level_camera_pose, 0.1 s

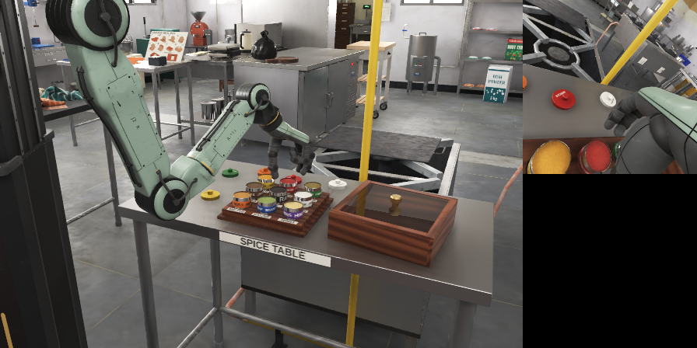R 78 465 1239, 0 100 0, 88 0 48, 68, tips 19 12 149, 31 100 150, 8 99 150, -13 49 79. Base. Camera 558, 0 36 93, 100 0 0
R519616560500600500588500548068t500500500i500500500m500500500r500500500 B500500500

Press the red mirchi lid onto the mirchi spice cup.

R519616560500600500588500548073t500485501i494514501m499470477r500500501
